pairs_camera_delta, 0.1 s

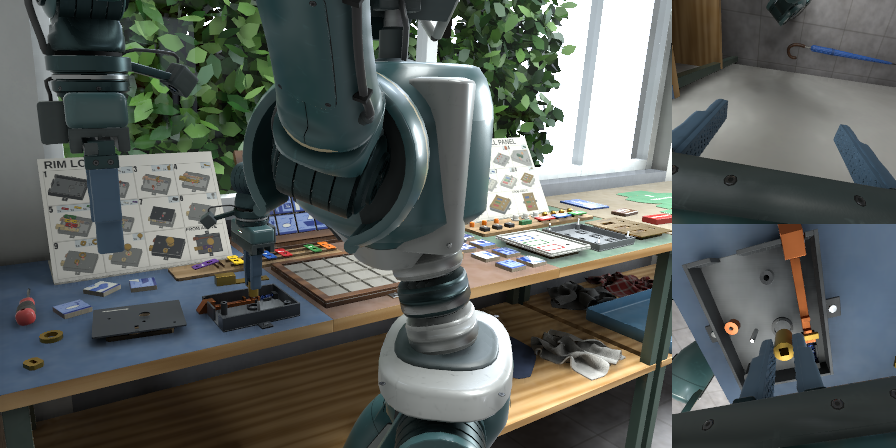R -168 115 1112, -2 97 25, -51 -23 83, 19. L -219 -1 523, -1 97 25, 43 23 -87, 110. Base. Camera 452, 2 -97 -25

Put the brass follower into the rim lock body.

R: position x=-1 y=+8 z=+1 rotation rx=-0.1 ry=+0.0 rz=+0.0 grip=-19 | L: position x=+0 y=+0 z=+0 | base forward=+0 left=+0 turn_left=+0.0
